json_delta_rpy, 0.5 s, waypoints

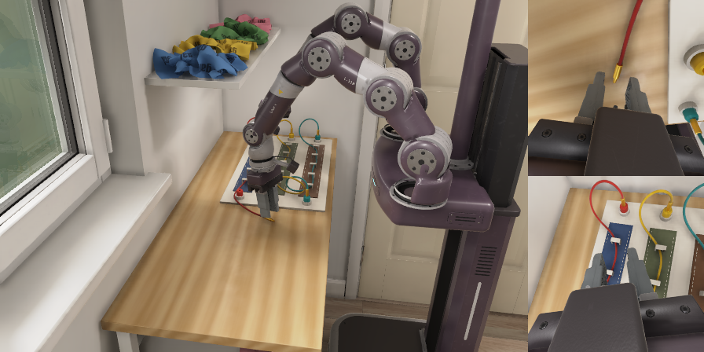R 485 -318 142, 28 -69 -67, -94 -35 -3, 30. L 425 92 35, -15 8 -99, -46 -89 0, 30. Base. Camera 271 1201 713, 13 -88 -46, -99 -15 0

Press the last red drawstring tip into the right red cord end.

{"right": {"position": {"x": -2.2, "y": 11.3, "z": -15.1}, "rotation": {"roll": 1.8, "pitch": 3.1, "yaw": -1.0}}, "left": {"position": {"x": -0.1, "y": 0.0, "z": 0.2}, "rotation": {"roll": -0.1, "pitch": -0.1, "yaw": -0.1}}, "base": {"forward": -0.1, "left": 0.0, "turn_left": 0.0}}
